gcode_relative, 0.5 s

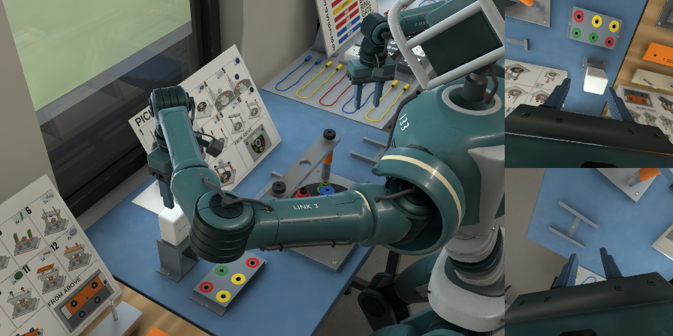R 334 -288 958, 0 0 -100, 70 71 0, 41. L 475 294 1010, 0 -1 -100, 0 100 -1, 66. Base. Camera -139 934 1780, 44 -64 -63, -83 -56 -1

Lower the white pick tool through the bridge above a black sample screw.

T2 G91 G1 X10.8 Y14.3 Z-16.2
